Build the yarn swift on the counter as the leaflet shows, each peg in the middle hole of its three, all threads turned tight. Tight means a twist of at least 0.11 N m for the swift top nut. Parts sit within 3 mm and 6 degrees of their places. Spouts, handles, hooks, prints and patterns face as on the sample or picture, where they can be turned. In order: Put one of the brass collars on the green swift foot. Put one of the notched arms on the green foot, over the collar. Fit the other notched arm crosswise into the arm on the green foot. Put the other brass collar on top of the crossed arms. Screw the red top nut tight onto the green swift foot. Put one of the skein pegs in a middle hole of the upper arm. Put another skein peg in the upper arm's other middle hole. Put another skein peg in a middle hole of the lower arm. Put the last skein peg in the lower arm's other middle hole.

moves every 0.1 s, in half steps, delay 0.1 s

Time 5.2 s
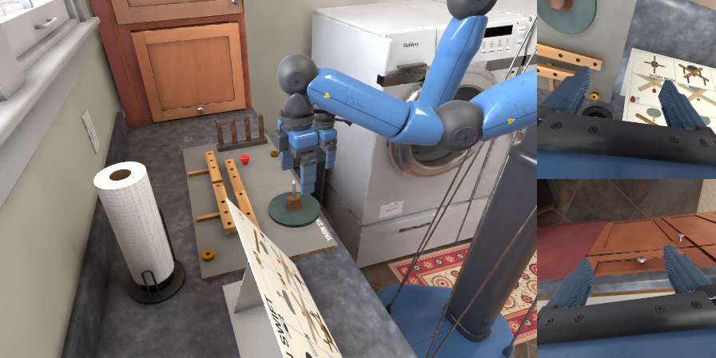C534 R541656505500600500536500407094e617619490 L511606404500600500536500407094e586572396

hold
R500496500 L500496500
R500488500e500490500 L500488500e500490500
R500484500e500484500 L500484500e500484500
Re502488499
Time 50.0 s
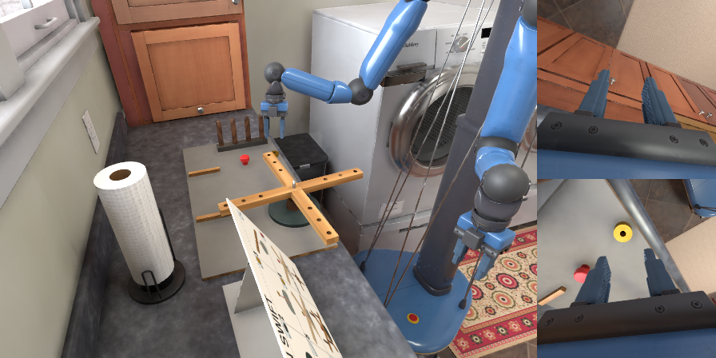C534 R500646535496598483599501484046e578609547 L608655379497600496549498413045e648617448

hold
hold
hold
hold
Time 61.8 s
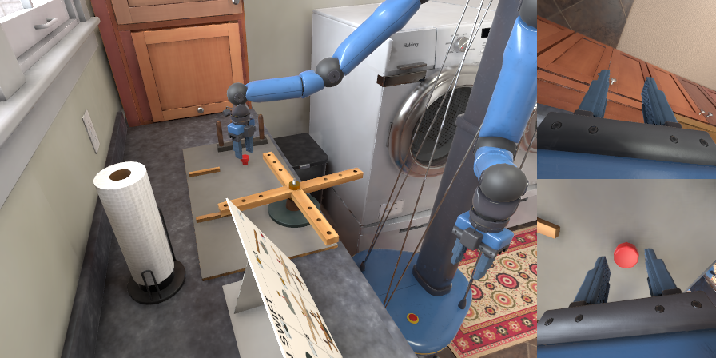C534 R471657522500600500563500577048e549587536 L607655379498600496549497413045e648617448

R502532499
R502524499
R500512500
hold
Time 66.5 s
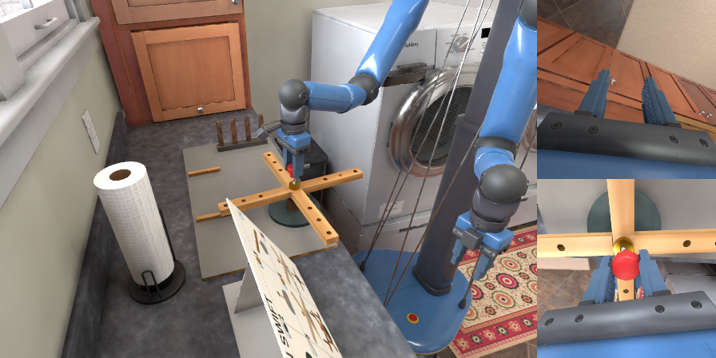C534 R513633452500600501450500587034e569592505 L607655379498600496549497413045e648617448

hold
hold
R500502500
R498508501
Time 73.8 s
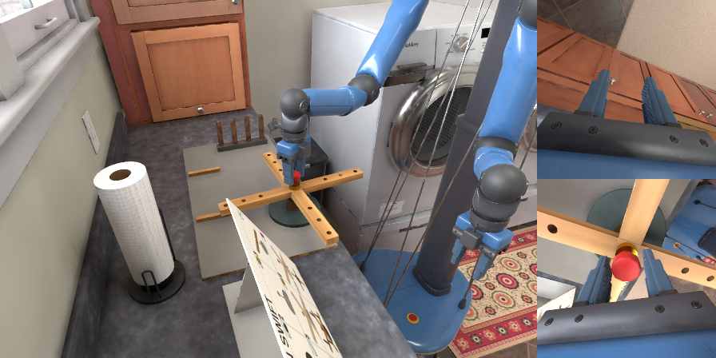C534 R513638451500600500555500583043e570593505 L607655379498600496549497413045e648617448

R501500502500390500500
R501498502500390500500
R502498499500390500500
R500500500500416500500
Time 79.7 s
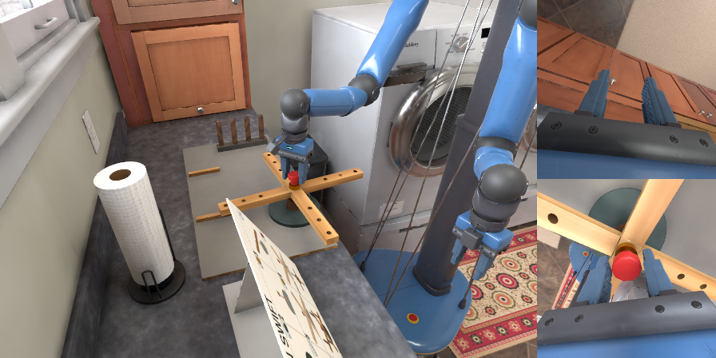C534 R513638451500600500413500549043e570593505 L607655379498600496549497413045e648617448

R501500502500394500500
R503500501500392500500
R500500500500390500500
R500498500500390500500
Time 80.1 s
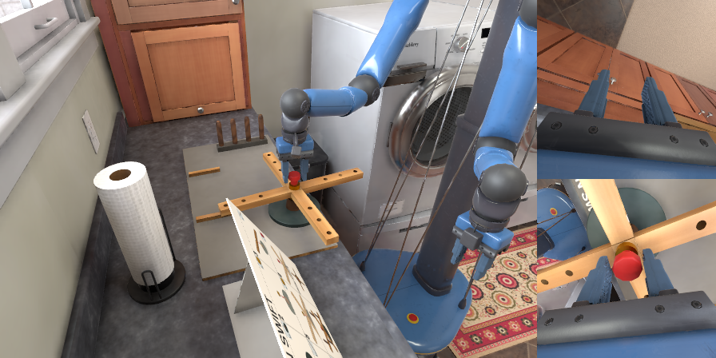C534 R513638451500600500404500473043e570593505 L607655379498600496549497413045e648617448

R500498500499390498500
R500500500499390498500
R500500500500390500500
R500500500500390500500
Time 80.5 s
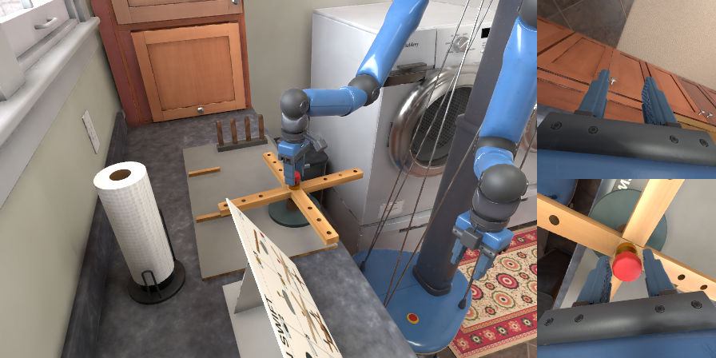C534 R513638451500600500455500411043e570593505 L607655379498600496549497413045e648617448

R500500500500390500500
R500498500500390500500
R501498502500390500500
R500498500500390500500
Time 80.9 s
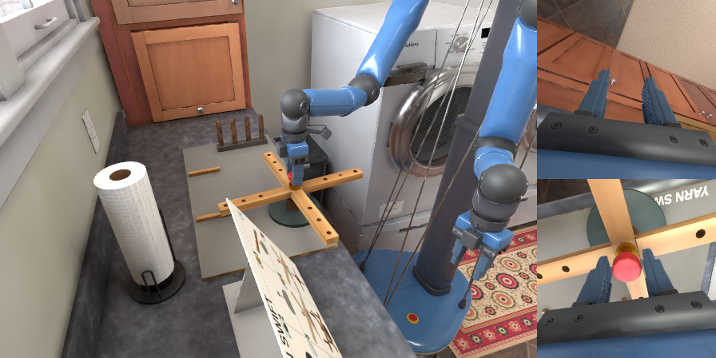C534 R513638451500600500536500407043e570593505 L607655379498600496549497413045e648617448

R500500500500392500500
R500500500500390500500
R502500499500390500500
R500500500500390500500
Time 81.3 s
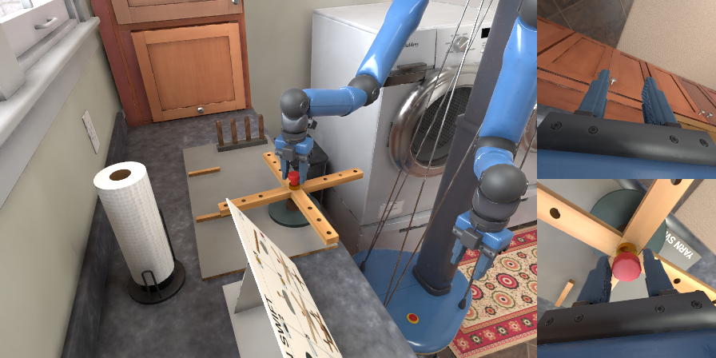C534 R513638451500600500593500464043e570593505 L607655379498600496549497413045e648617448

R501500502500390500500
R501498502500390500500
R500498500500390500500
R500500500500390500500
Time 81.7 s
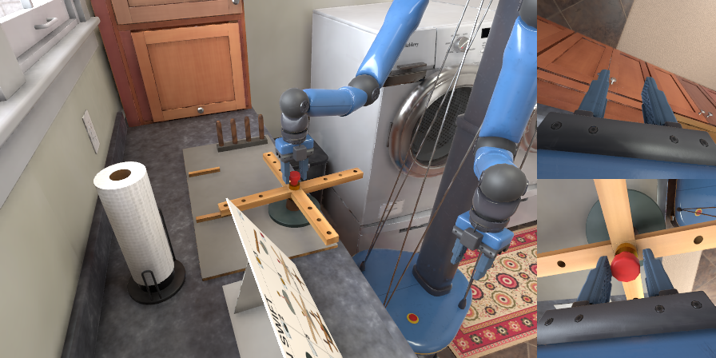C534 R513638451500600500590500544043e570593505 L607655379498600496549497413045e648617448

R500500500500390500500
R500500500500390500500
R500500500500390500500
R500500500500390500500
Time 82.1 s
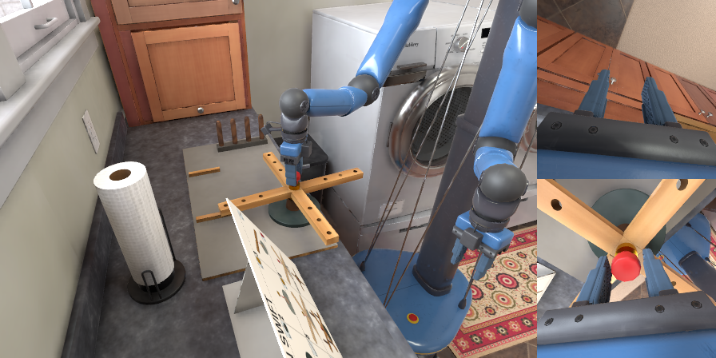C534 R513638451500600500537500593043e570593505 L607655379498600496549497413045e648617448

R500498500498390501500
R500498500498398501500
R501500502500436500500
hold
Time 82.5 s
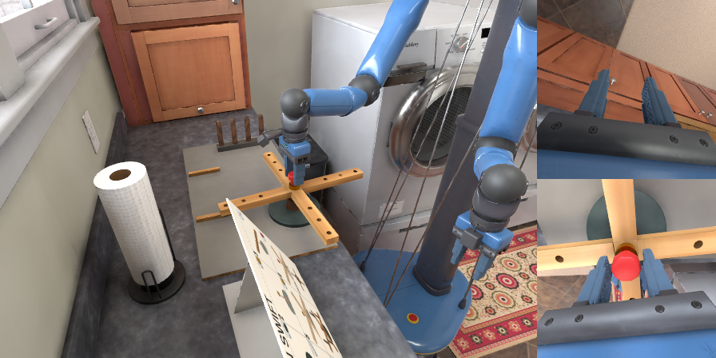C534 R513638451500600500453500588043e570593505 L607655379498600496549497413045e648617448

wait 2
R502498499500500500497
hold
R500500500
hold
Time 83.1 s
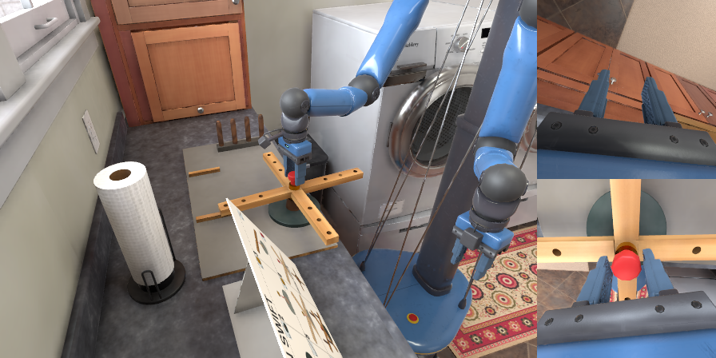C534 R513638451500600500450500586043e570593505 L607655379498600496549497413045e648617448

R500500500500500500497
hold
R500498500500500500497
hold
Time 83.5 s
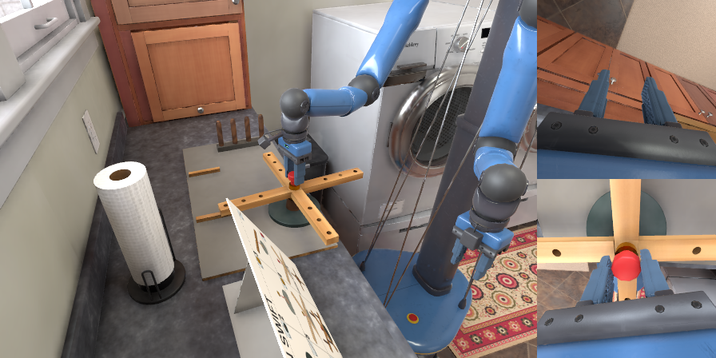C534 R513638451500600500450500586037e570593505 L607655379498600496549497413045e648617448

R500498500500500500497
hold
R500498500500526500497
R500498500500570500500
R500498500500598500497
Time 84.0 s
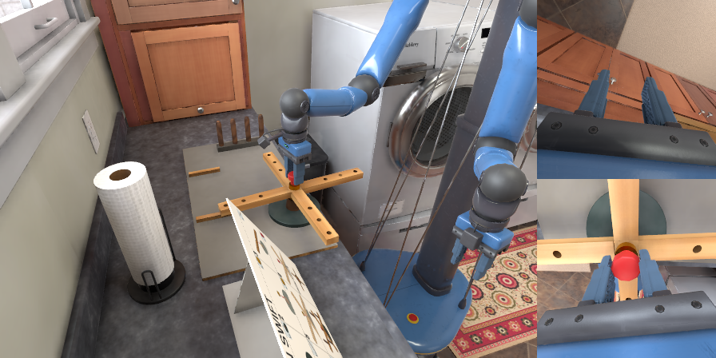C534 R513638451500600500456500590034e570593505 L607655379498600496549497413045e648617448

R500500500500608500500
R500500500500610500500
R501498502500610500500
R501498502500610500500
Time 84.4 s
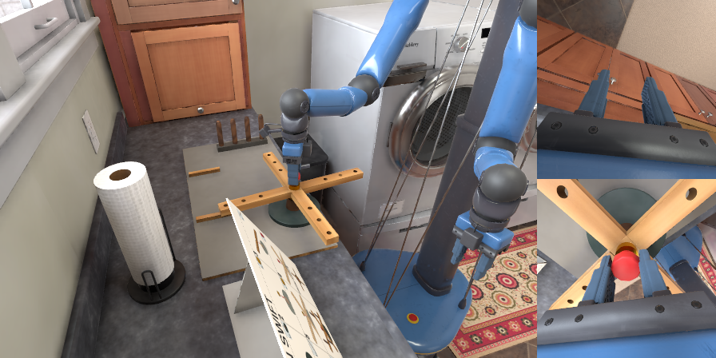C534 R513638451500600500523500597034e570593505 L607655379498600496549497413045e648617448

R501498502500610500500
R501498502500610500500
R501498502500610500500
R501498502500610500500
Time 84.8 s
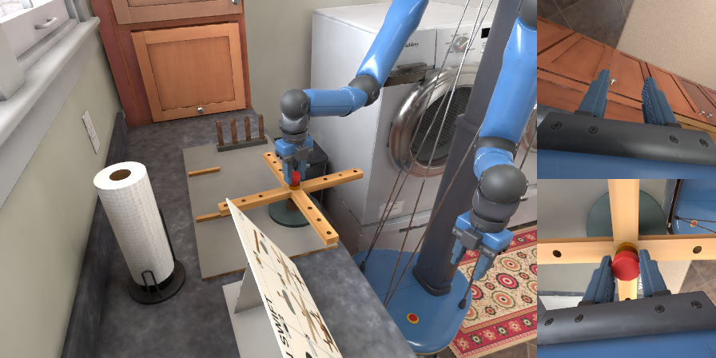C534 R513638451500600500592500540034e570593505 L607655379498600496549497413045e648617448

R502500504500610500500
R502500504500610500500
R502500504500610500500
R502500504500610500500
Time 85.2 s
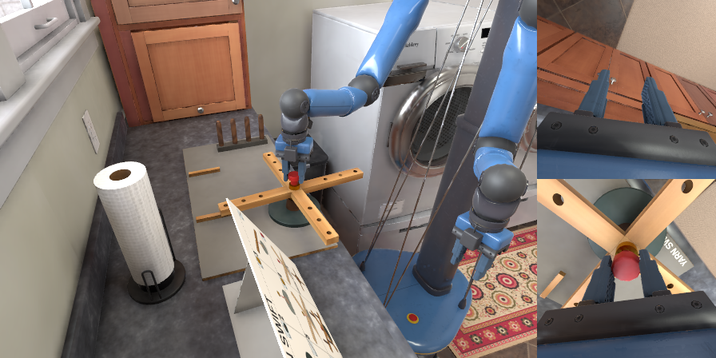C534 R513638451499600500591500459034e570593505 L607655379498600496549497413045e648617448

R504498503502610499500
R504498503502610499500
R504498503500610500500
R504498503500610500500
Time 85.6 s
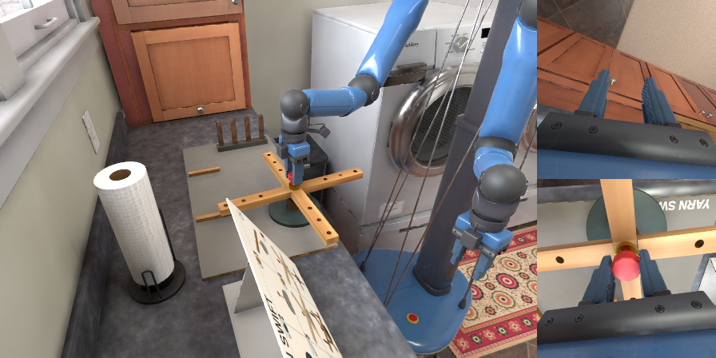C534 R512638451500600500531500405034e570593505 L607655379498600496549497413045e648617448

R504498503500610500500
R503500501500610500500
R503500501499610498500
R503500501499610498500
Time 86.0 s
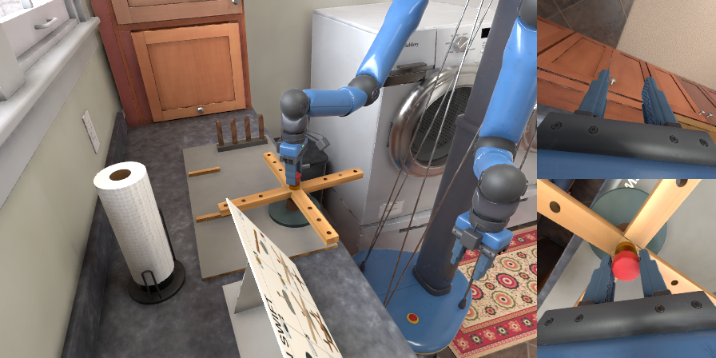C534 R513638451499600500450500413034e570593505 L607655379498600496549497413045e648617448

R503500501500610500500
R503500501500610500500
R502498499500610500500
R502498499500610500500
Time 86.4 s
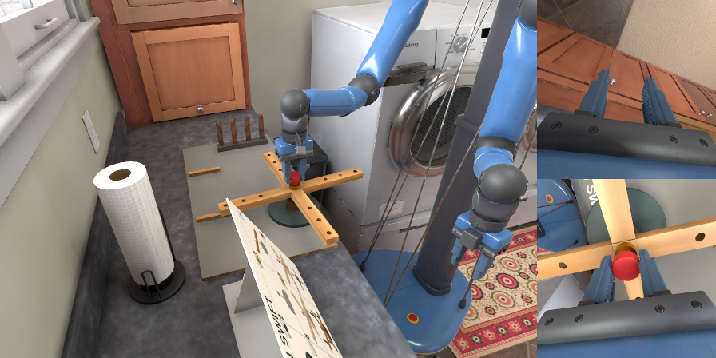C534 R513638451500600500402500479034e570593505 L607655379498600496549497413045e648617448

R502498499500610500500
R502498499500586500500
R502498499500542500500
hold
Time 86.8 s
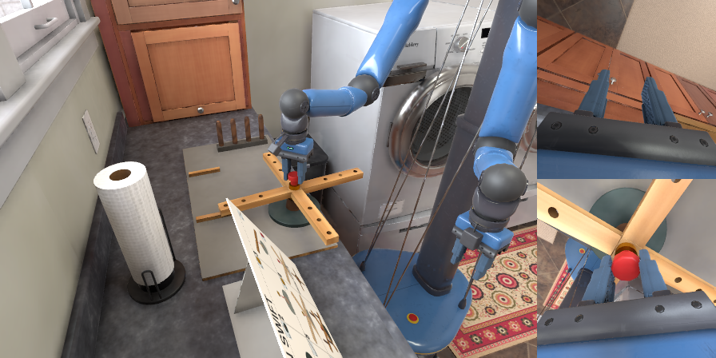C534 R513638451500600500415500552034e570593505 L607655379498600496549497413045e648617448

hold
R500498500500498500509
hold
hold
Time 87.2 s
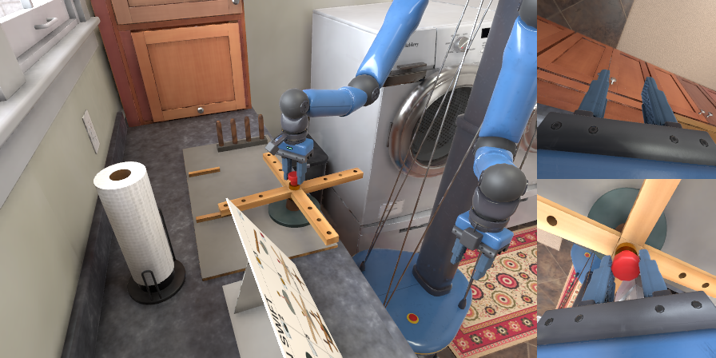C534 R513638451500600500417500556034e570593505 L607655379498600496549497413045e648617448

hold
R500500500500496500500
R501500502500466500500
R501500502500434500500
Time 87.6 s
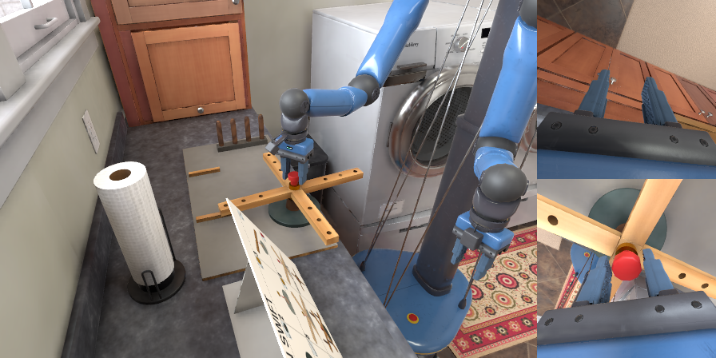C534 R513638451500600500416500555043e570593505 L607655379498600496549497413045e648617448

R500500500500420500500
R500500500500418500500
R500500500500416500500
R500500500500416500500
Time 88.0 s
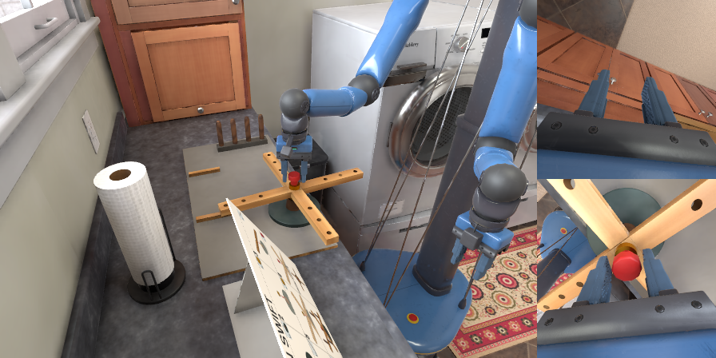C534 R513638451500600500400500502043e570593505 L607655379498600496549497413045e648617448

R500500500500418500500
R500498500500424500500
R503498501500452500500
hold
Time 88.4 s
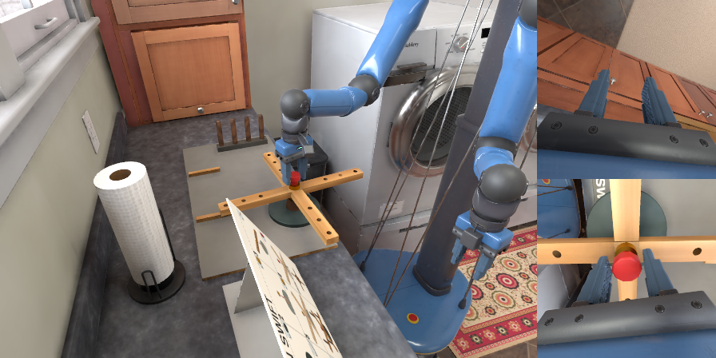C534 R513638451500600500417500444043e570593505 L607655379498600496549497413045e648617448

R500500500
hold
R500500500500500500497
hold
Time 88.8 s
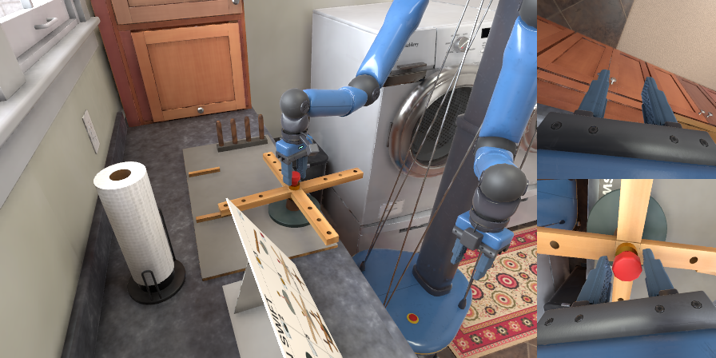C534 R513638451500600500421500438043e570593505 L607655379498600496549497413045e648617448

hold
R500498500500500500497
hold
R500500500500500500497
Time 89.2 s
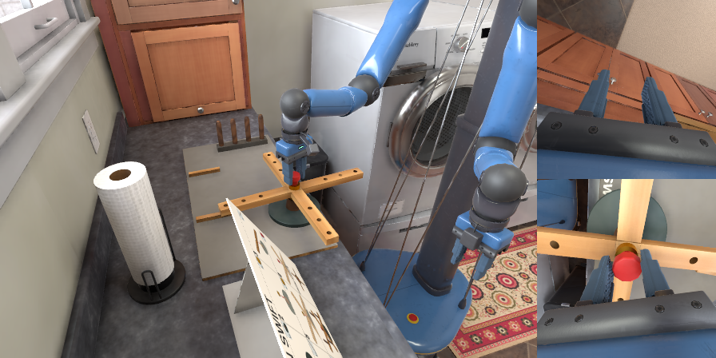C534 R513638451500600500422500438038e570593505 L607655379498600496549497413045e648617448

hold
R501500502500500500497
hold
R501500502500500500497
R501500502500506500500
R501500502500536500497
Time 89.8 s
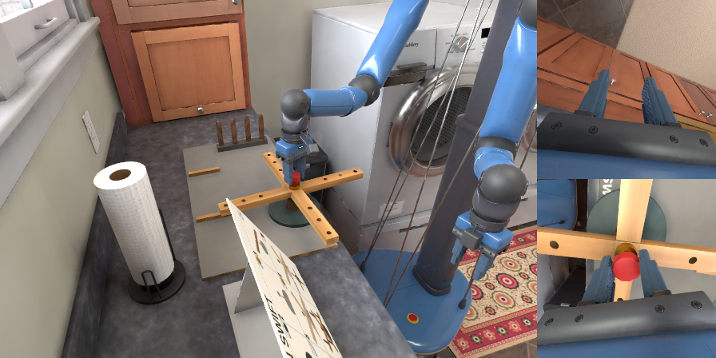C534 R513638451499600500422500438034e570593505 L607655379498600496549497413045e648617448

R501500502500566500500
R501500502500580500500
R501500502500584500500
R501500502500584500500
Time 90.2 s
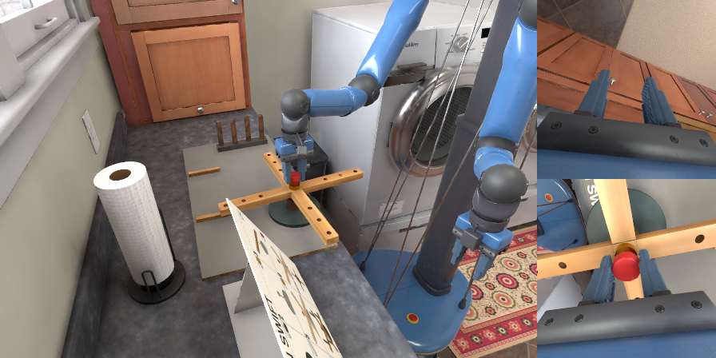C534 R513638451500600500403500475034e570593505 L607655379498600496549497413045e648617448

R501500502500584500500
R501500502500584500500
R501500502500578500500
R503500501500548500500
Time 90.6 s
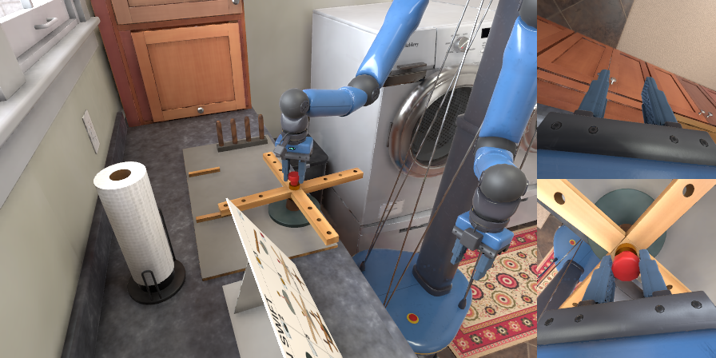C534 R513638451500600500407500537034e570593505 L607655379498600496549497413045e648617448

R503500501500518500500
hold
hold
R501500502500500500509
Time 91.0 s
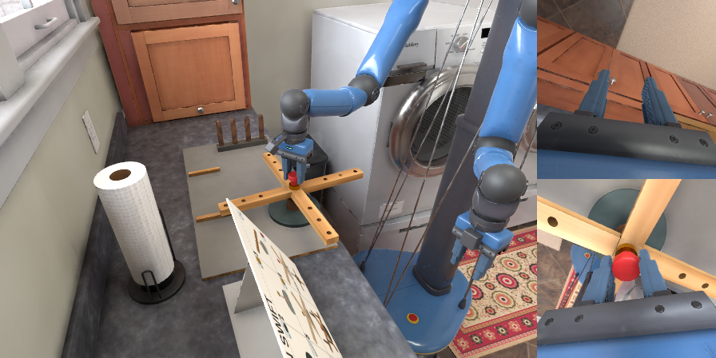C534 R513638451500600500417500556034e570593505 L607655379498600496549497413045e648617448

hold
hold
hold
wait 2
R502498499500492500500
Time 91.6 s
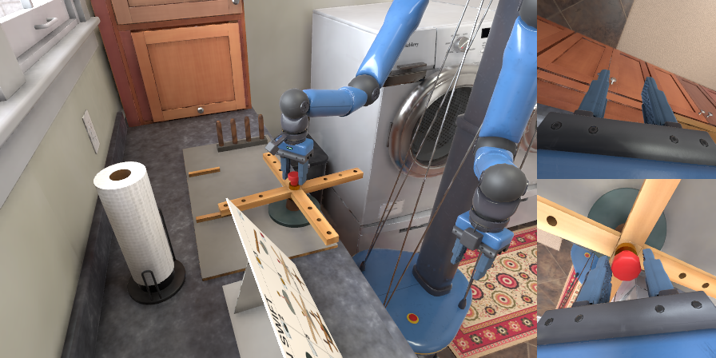C534 R513638451500600500417500556043e570593505 L607655379498600496549497413045e648617448

R502500499500460500500
R500500500500426500500
R500500500500410500500
R500498500500406500500
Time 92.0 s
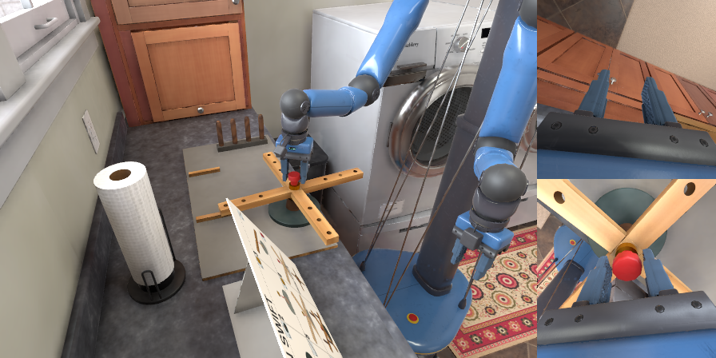C534 R513639451500600500402500521043e570593505 L607655379498600496549497413045e648617448

R500498500500404500500
R500498500500406500500
R500500500500406500500
R500500500500406500500
